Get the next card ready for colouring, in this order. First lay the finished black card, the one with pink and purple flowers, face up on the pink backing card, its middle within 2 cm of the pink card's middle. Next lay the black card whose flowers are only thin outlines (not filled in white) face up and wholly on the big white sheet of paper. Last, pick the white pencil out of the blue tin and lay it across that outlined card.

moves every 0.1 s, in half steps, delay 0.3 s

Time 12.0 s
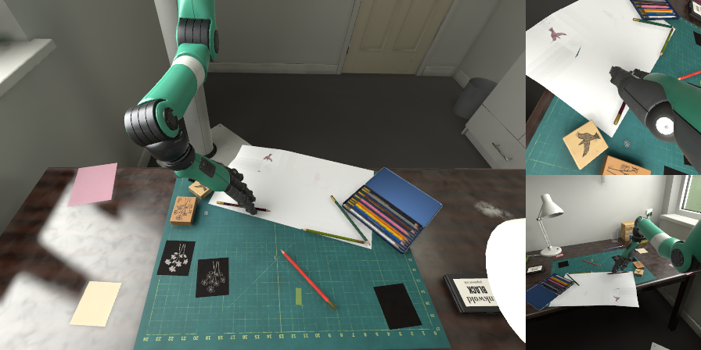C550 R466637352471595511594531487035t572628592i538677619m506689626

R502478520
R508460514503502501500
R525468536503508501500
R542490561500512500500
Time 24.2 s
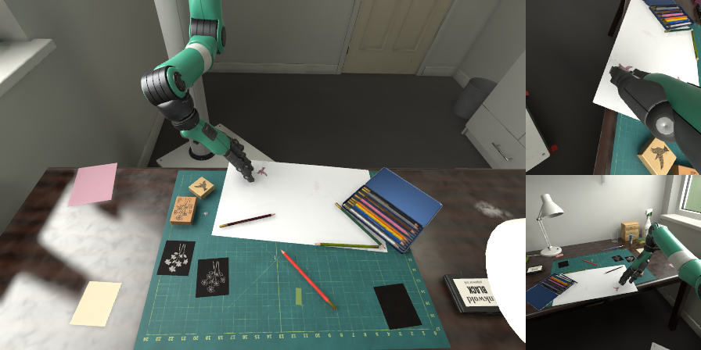C550 R464638383473595513593529477035t572628592i538677619m506690626

R503502530505504504500
R505500529504504502500m502497503
R505486525502508503500
R506468519503512505500
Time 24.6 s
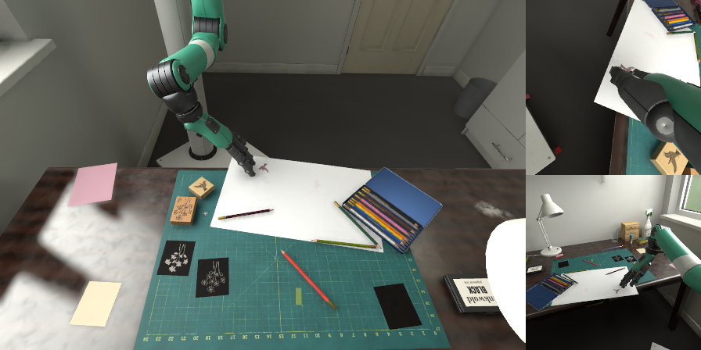C550 R466638389474595514592529474035t572628592i538677619m506689626

R506460515502512503500m500501499
R507464512501512502500m499503497
R504480507
R501494502
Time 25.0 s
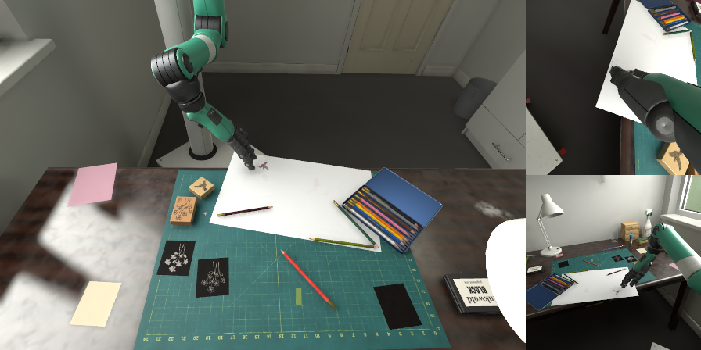C550 R467633394474595517590530468033t572628592i538677619m508686629

hold
hold
R519498496500506500500
R542496492499514498500
R566494486497522499500
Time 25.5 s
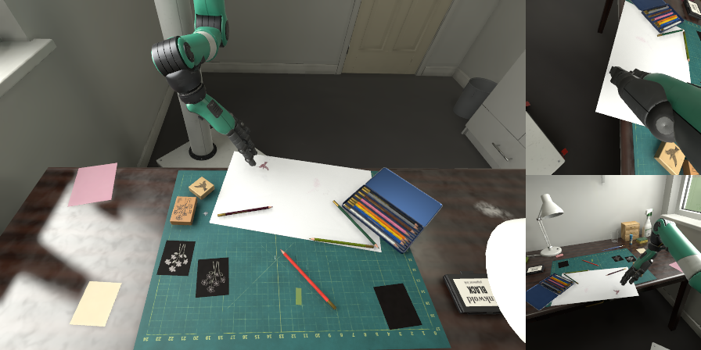C550 R467630395474595518588531464035t572628592i538677619m507689626

R584492482496530500500
R595492481495534498500
R598492479495534498500
R598492479495534498500
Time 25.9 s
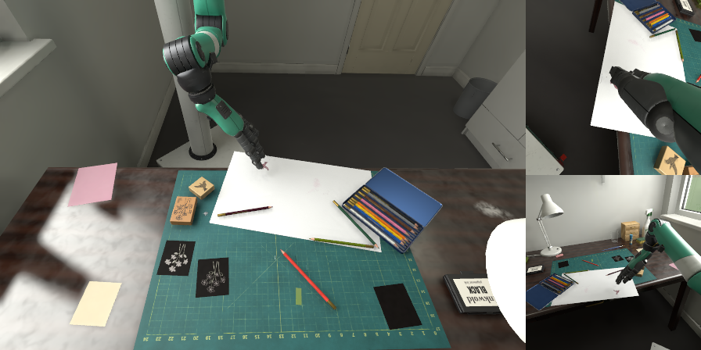C550 R476629393476595520584531455035t572628592i538677619m507689626

R598492481494534497500
R594494488493536495500
R589498495493536495500
R579502506491536496500
